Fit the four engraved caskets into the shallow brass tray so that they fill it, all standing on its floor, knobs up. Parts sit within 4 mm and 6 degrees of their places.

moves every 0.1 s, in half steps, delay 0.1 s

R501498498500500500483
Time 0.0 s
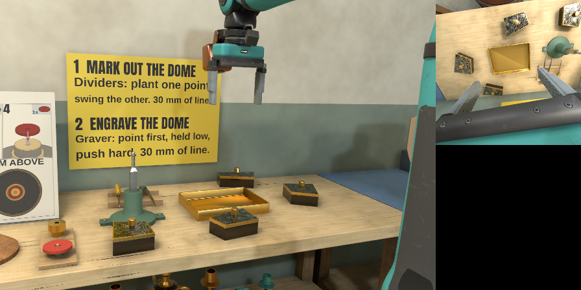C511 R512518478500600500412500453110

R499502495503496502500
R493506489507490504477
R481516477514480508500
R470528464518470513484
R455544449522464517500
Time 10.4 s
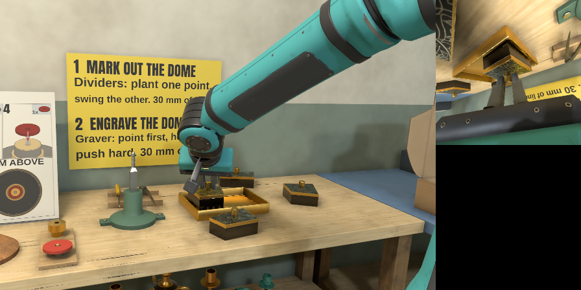C511 R498566474506571570400501509015

R500512496
R499510497
R499512497
R500512496
R502510497
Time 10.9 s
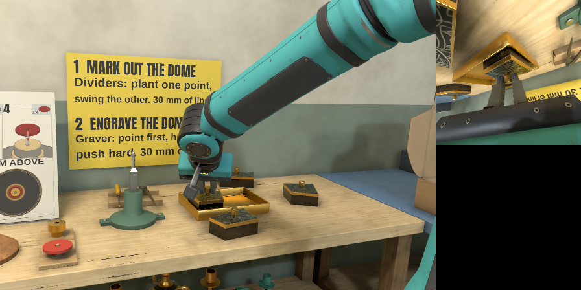C511 R498569474506571570400501509015

R502506497
R501502498
hold
hold
R501500498500500500529
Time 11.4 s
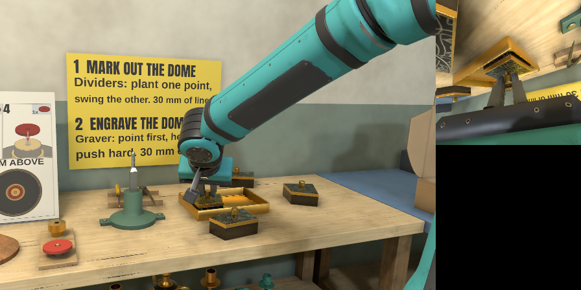C511 R498571473506571570400500509015

hold
hold
hold
R500494500
R500490500
R503478499500494500500
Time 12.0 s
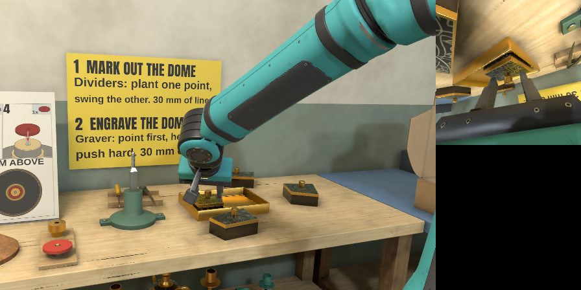C511 R498571473506571570400500509044

R508466502500484500500
R521456507502472501500
R541456517502462501500
R556464523502460501500
R565476528502464501500
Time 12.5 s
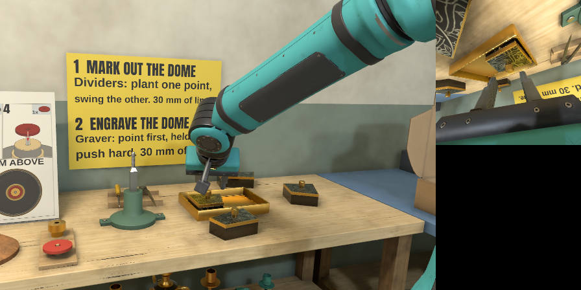C511 R500565475498571571400500496044

R567486529502470501500
R567490529502474501500
R565492528502476501500
R563494527503478499500
R561496526503478499500
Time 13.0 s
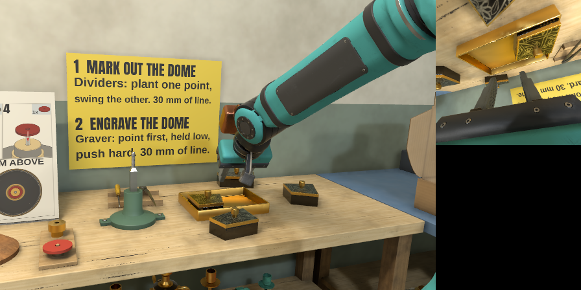C511 R513563480481571568403499474044

R560496525501478498500
R561498523501478498500
R564498525500478500500
R568498527502476501500
R570496531502474501500
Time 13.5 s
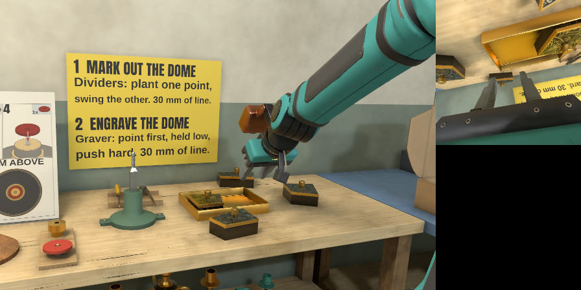C511 R525562485472571565408500460044

R582496538502468501500
R598496542503464499500
R613498548503458499500
R620500552502456501500
R615506549502454501500
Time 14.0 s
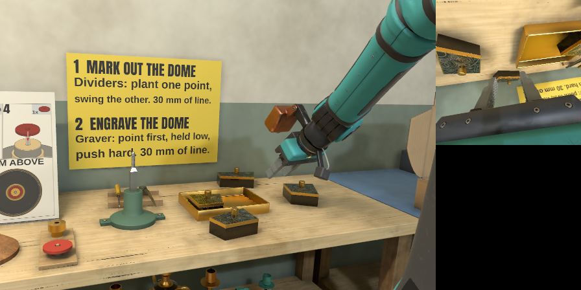C511 R543562493458570557419500441044

R604514543502454501500
R582518533502458501500
R559516522502466501500
R535512511500476500500
hold
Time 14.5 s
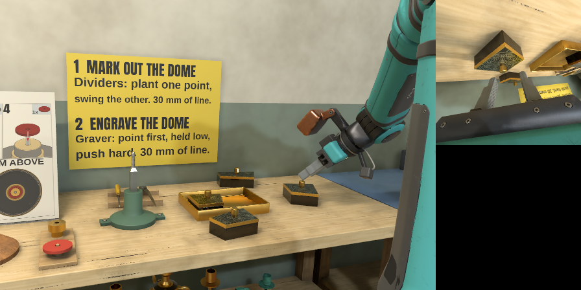C511 R563565502441569542442500419044

hold
hold
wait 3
R497498498
hold
R497496498
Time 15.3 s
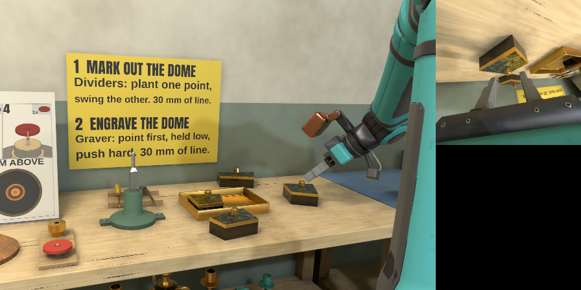C511 R564566502439569539445500416044

hold
hold
hold
R495504501
R487512506
R481522510
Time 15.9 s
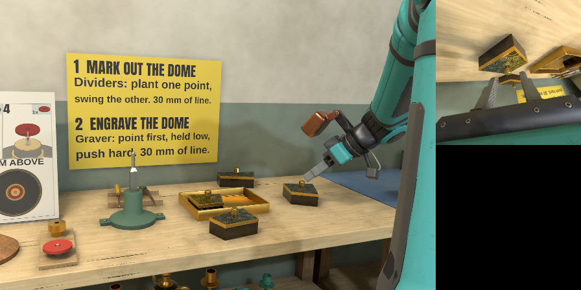C511 R564566502439569539445500416044

R477524512500500500488
R479522513
R481518510
R487512506
hold
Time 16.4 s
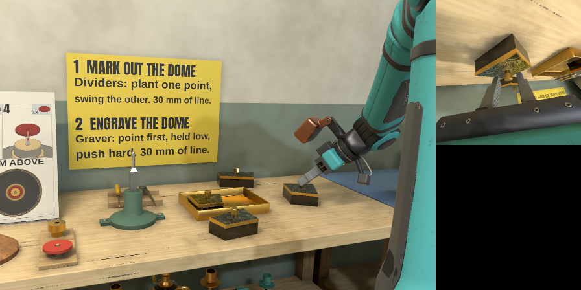C511 R560571505439569539445499416032

hold
R499498497500500500468
R499498497
hold
hold
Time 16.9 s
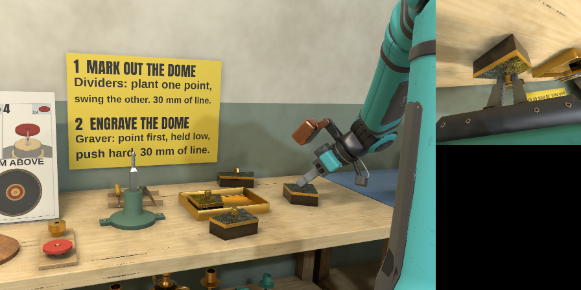C511 R559572505439569539445499416015

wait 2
R498492499500504500500
R495484497500510500500
R489470496502522501500
R477454492502534501500
R465444489503542499500
R452438487501546498500
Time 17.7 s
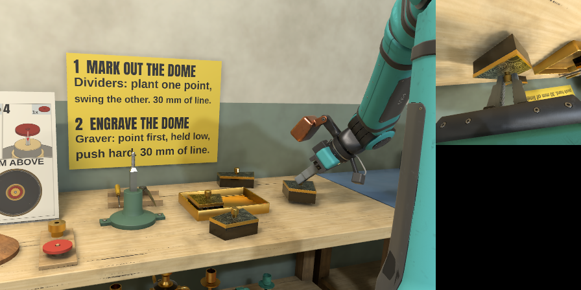C511 R558569505443569545437499422015

R440442484501548498500
R432452482500550500500
R426468481502550501500
R427480479502548501500
R434488483502542501500
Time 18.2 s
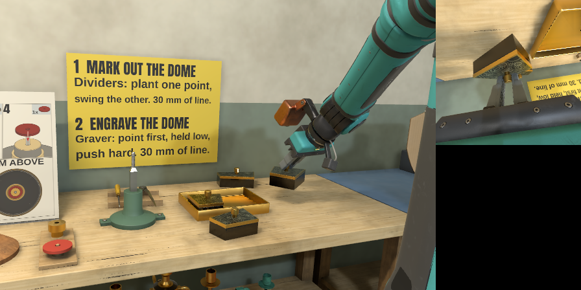C511 R546559503462570560415500447015

R444492484502538501500
R450494487502532501500
R454494488502530501500
R457494487502528501500
R459496488502526501500
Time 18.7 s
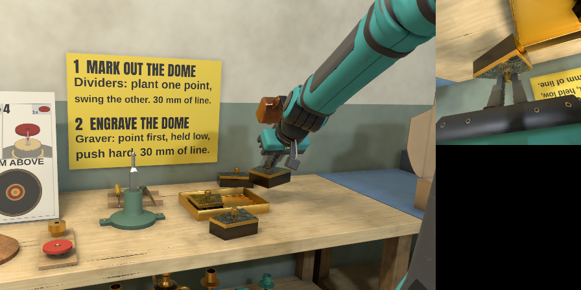C511 R535558500480570569404500471015

R459496488502526501500
R457496487501528503500
R454496488499532502500
R452496487500534500500
R451498488500538500500
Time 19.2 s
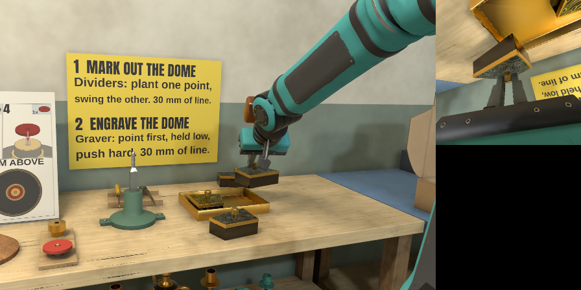C511 R525558497494570571400500493015

R452498487502542501500
R459504488502546501500
R468510491502544501500
R481512494501534498500
R490510497501522498500
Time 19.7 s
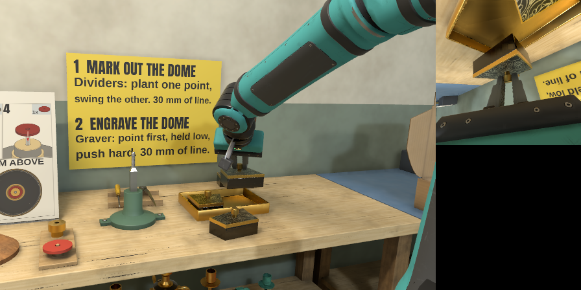C511 R517559495513570571402500519015

hold
hold
hold
R501498498
hold
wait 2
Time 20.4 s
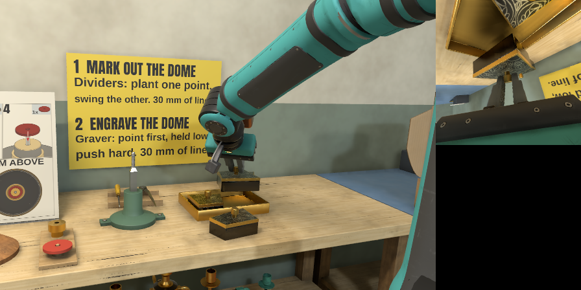C511 R516561495520569569404500528015

hold
R503498499
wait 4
R502498497
R500502496
R500506496
R499508497
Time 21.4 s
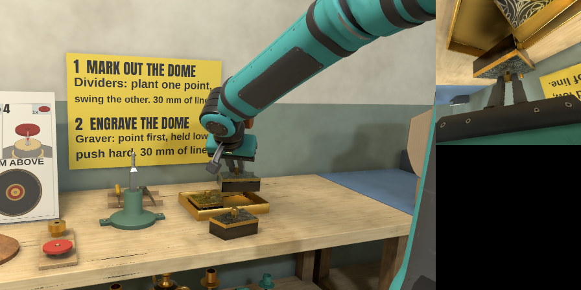C511 R516561495520569569404500528015

R501510498
R501510498
R501512498
R501512498
R501512498
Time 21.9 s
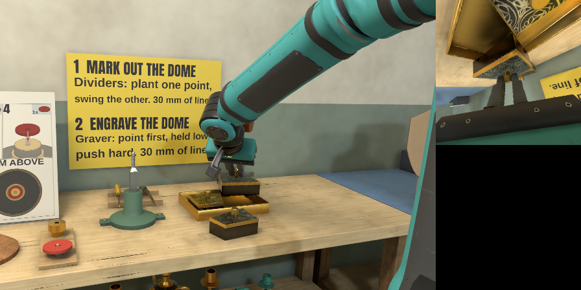C511 R516564495520569569404500528015

R501512498
R502512501
R502512501
R501512503
R501512503
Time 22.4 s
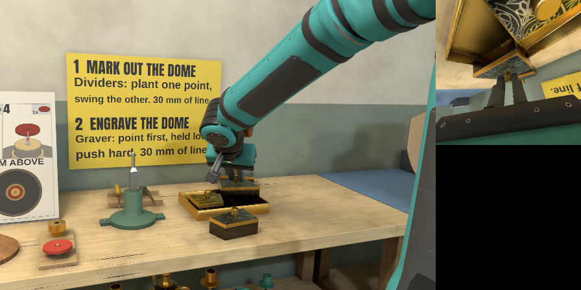C511 R516567495520569569404500528015

R501510503
R501510503
R499508502
R500508500
hold
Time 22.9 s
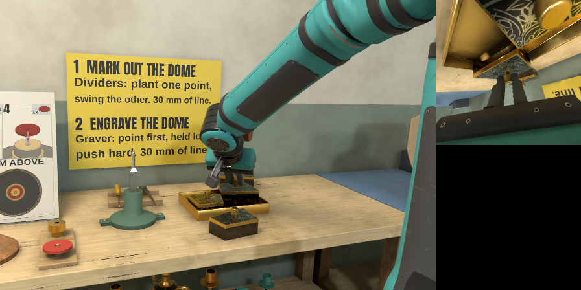C511 R516570496520569569404500528015

hold
hold
R501498498500502500529
hold
hold
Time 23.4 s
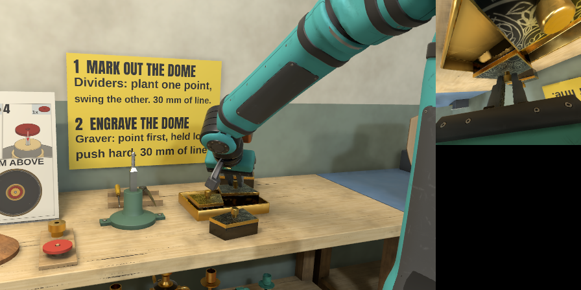C511 R516570496521569569404500529034

hold
R501498498500498500500
R501492498500496500500
R500486496500490500500
R500472488500480500500
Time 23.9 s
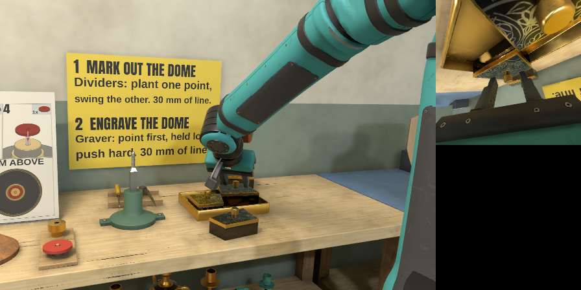C511 R516570496520569569404500528044

R499460477499468502500
R501454462499460502500
R500458447499454502500
R502470436500452500500
R501480429502452501500
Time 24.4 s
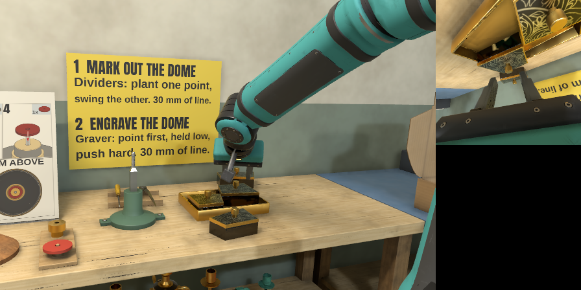C511 R516563490503570571400500504044

R500490424502454501500
R502494423500456500500
R501498425500456500500
R502498428500458500500
R502498428500458500500
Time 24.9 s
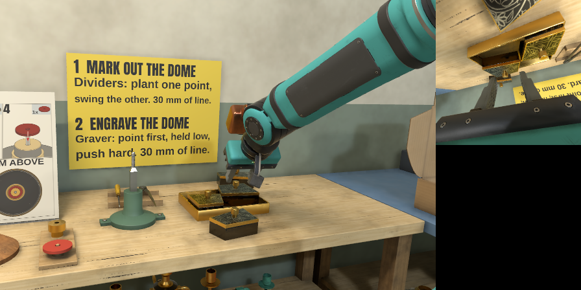C511 R516562475481570569404500473044

R500498427500458500500
R500496427497458501500
R500498424497456501500
R501498422497454501500
R500498419500452500500
